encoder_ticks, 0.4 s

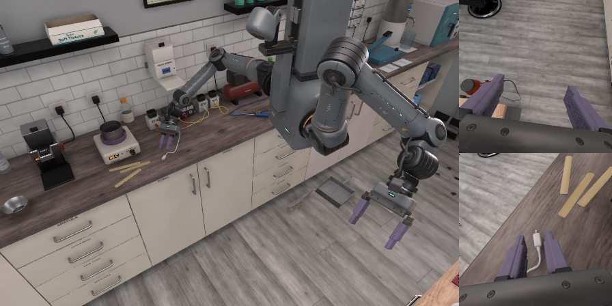R joints 83 71 -117 89 -13 26 -116, 556 -361 56, 45 62 -64, 81 -59 0, 29. L joints 160 12 56 137 78 24 -67, 121 582 387, 62 27 -74, 26 -96 -14, 94. Torso joints 769. Base. Camera 601 893 1047, -23 -72 -65, -95 32 -2
2994,2852,721,3056,1899,2340,730,29,3865,2180,2680,3609,2938,2322,1290,94,769,0,0,2048

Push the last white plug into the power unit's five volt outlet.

2990,2845,722,3050,1901,2341,730,29,3866,2180,2680,3609,2938,2322,1290,94,769,0,0,2048
